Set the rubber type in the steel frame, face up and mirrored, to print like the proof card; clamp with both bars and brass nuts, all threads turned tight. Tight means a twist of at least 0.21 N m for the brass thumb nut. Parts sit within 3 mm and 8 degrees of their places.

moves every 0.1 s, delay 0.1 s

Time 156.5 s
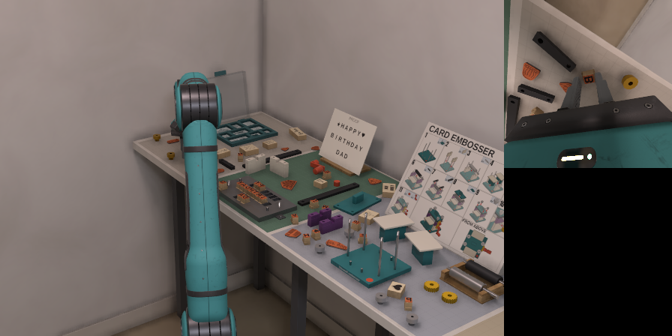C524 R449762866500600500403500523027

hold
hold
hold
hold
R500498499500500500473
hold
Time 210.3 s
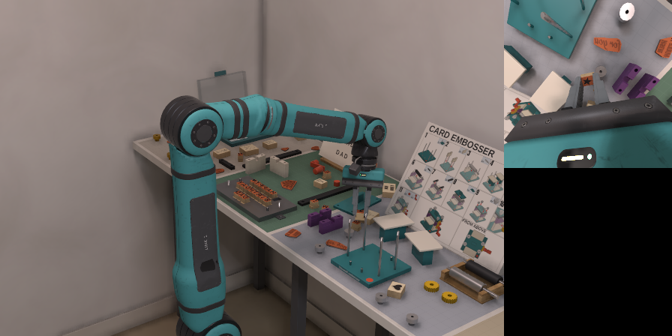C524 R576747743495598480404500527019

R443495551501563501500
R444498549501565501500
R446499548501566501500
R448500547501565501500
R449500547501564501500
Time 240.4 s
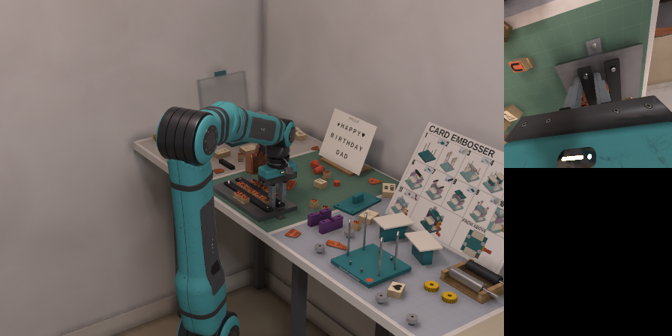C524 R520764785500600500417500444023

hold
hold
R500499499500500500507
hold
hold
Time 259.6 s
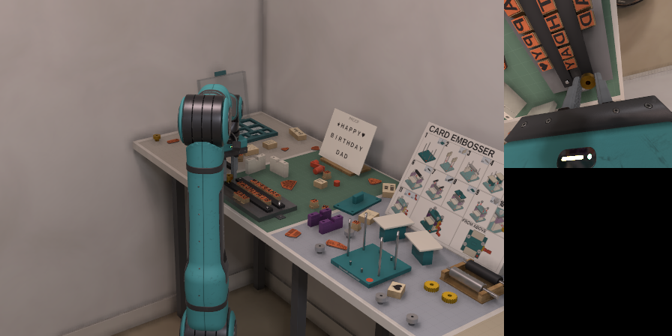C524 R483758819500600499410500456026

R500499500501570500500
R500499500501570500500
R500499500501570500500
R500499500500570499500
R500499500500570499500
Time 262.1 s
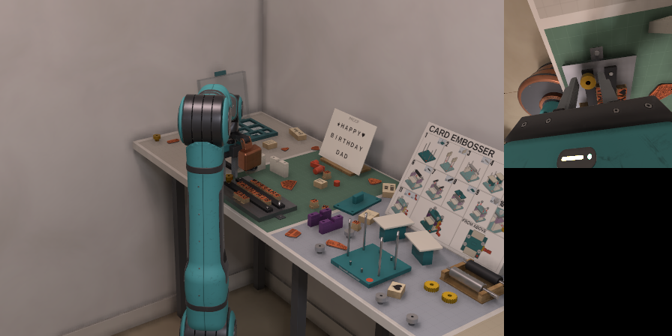C524 R483758819500600500571500571037

R500499498500430500500
R501499498500430500500
R501499498500430500500
R500499499501430500500
R500499499501431500500
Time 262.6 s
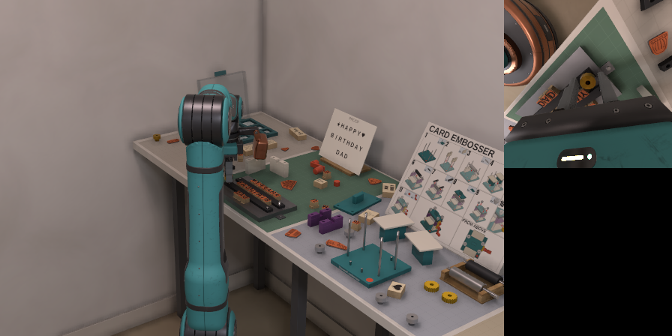C524 R483759819500600499480501598037

R500498499501431500500
R500498499500430500500
R500498499500430500500
R500499499500430500500
R500499499500430500500
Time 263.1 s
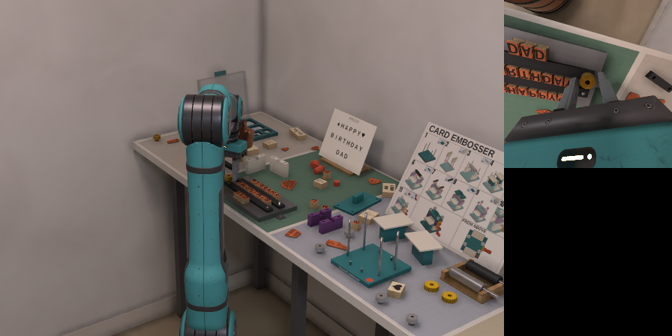C524 R483758819500600500408500539037

R500499499500430500500
R500499499500431500500
R501499499500431501500
R501499499500431501500
R501499499500430500500
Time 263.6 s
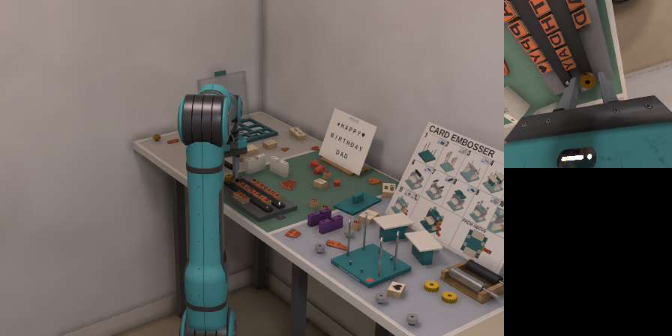C524 R483758819500600500416500445037

R500498499500430500500
R500498498500430500500
R500498499500430500500
R500499499500430500500
R500499499500430500500
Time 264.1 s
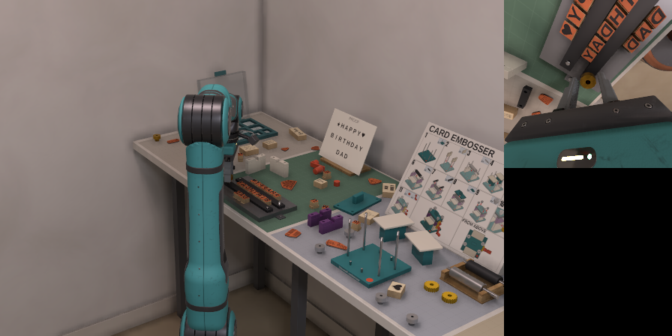C524 R483758819500600500499500400037

R500499499499431500500
R500499499499431500500
R500499499500430500500
R500499499500434500500
R500499499500452500500
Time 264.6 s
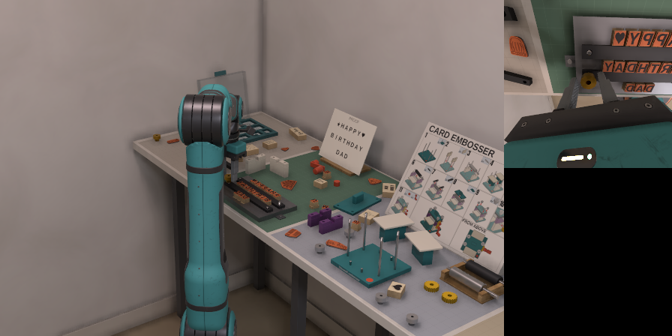C524 R483759819500600500582500443037

R500499499500473500500
hold
R500498499500497500464
hold
hold
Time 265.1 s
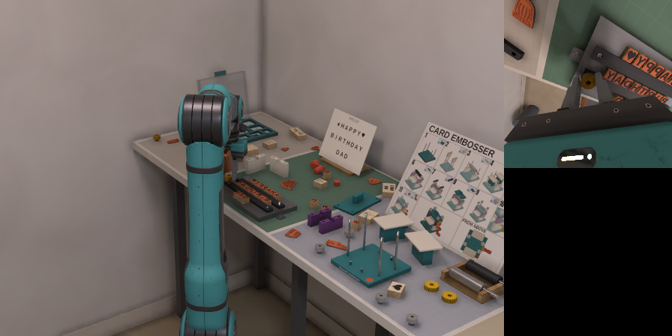C524 R483759819500600500596500473026

hold
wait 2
R500498499500522500500
R500499499500544500500
R500499499500561500500
R500499499500567500500
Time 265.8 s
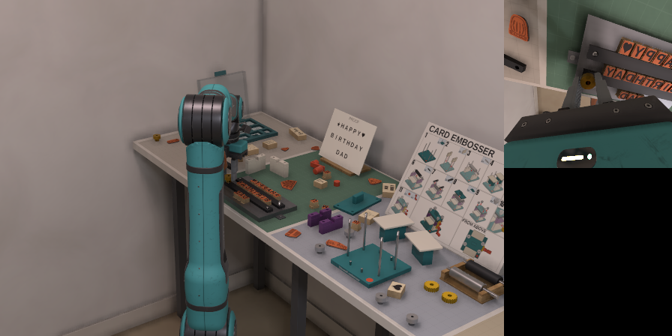C524 R483759819500600500585500448026

R499499499500569500500
R499499499500569500500
R499499499500570500500
R499499499500570500500
R499499499500570500500
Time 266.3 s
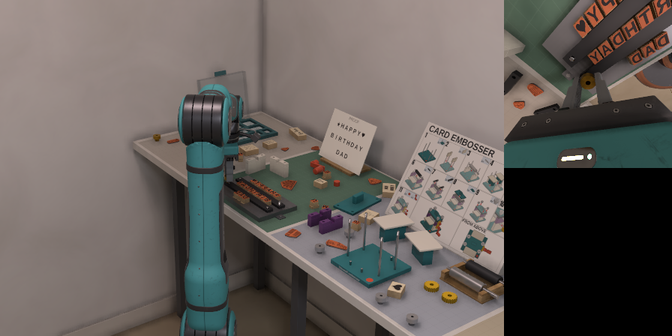C524 R483759819500600500506500400026

R499499499500570500500
R499499499500569500500
R499499500500569500500
R499499500500570500500
R499499500500570500500
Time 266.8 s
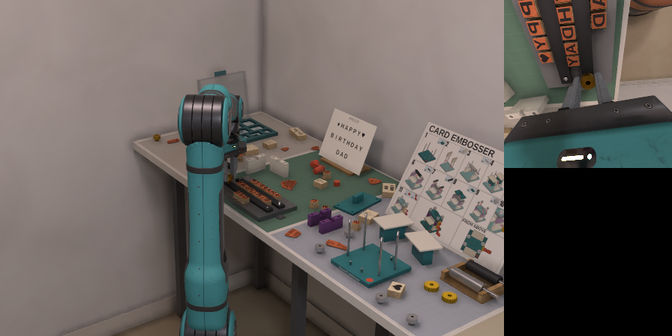C524 R483759819500600500421500439026

R499499500500570500500
R500499500500570500500
R500499500500570500500
R500499500500570500500
R500499500500570500500
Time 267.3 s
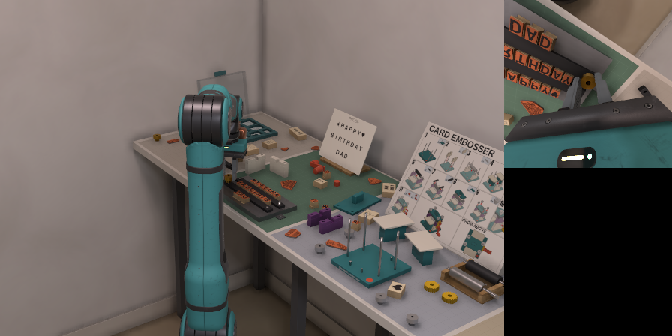C524 R483759819500600500405500532026

R500499500500570499500
R500499500500570499500
R500499500500569499500
R500499500500569499500
R500499500500570499500
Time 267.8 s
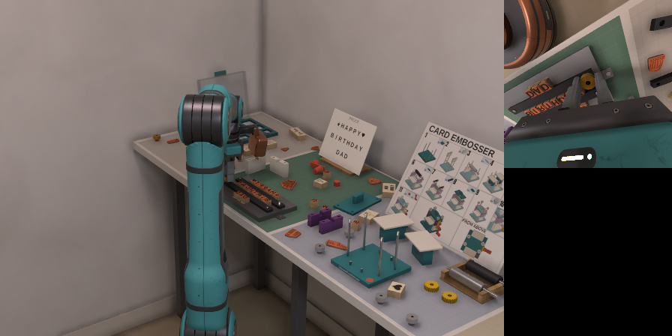C524 R483759819500600500474500596026

R500499499500570500500
R500499499500570500500
R500499499500570500500
R500499499500570500500
R500499499500570500500
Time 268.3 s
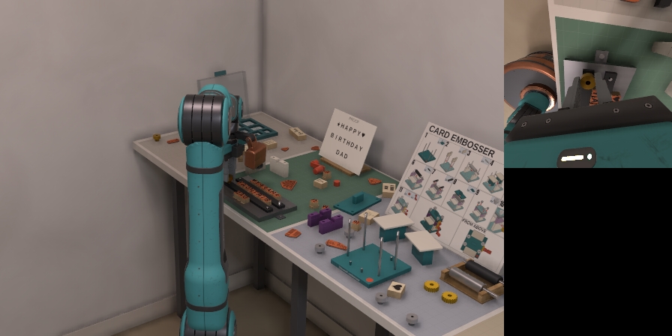C524 R483759819500600500565500576026

R500499499500566500511
R500499499500548500500
R500499499500527500500
hold
R500499499500499500500
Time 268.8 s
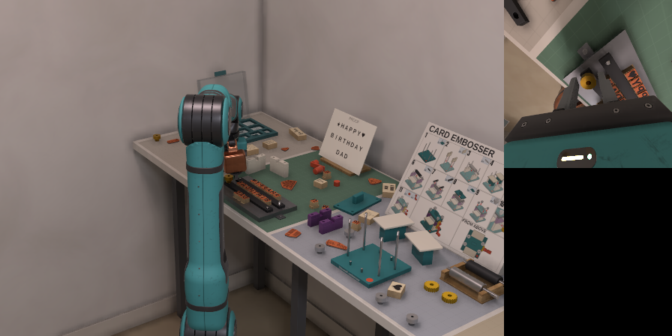C524 R483759819500600500599500515037

R500499499500479500500
R500498499500457500500
R500498499500441500500
R501498499500433500500
R500499499500431500500
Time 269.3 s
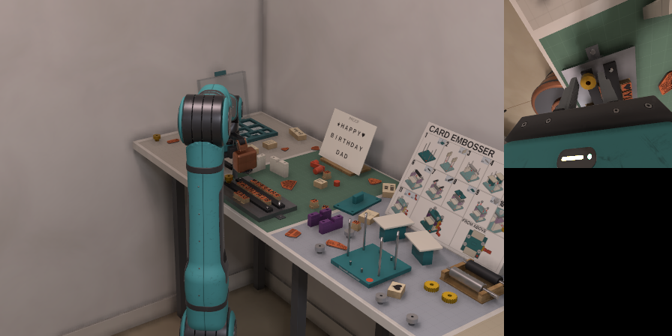C524 R483759819500600500583500556037

R500499499500430500500
R500499498500430500500
R500499498500431500500
R500499498500431500500
R500499499501430500500
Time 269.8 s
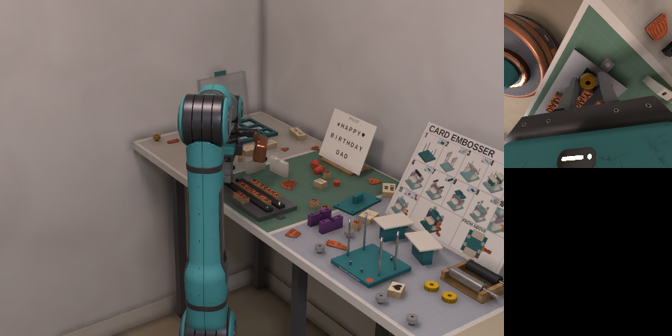C524 R483759819500600499500501600037

R500499499501430500500
R500498499501430500500
R500498499500430500500
R501498499500430500500
R501499499500431500500
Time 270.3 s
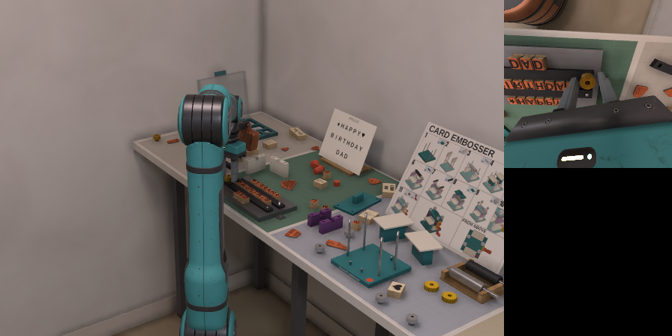C524 R483759819500600500417500556037

R501499499500431500500
R500499499500431500500
R500499499500430501500
R500499499500430501500
R500499499500430500500
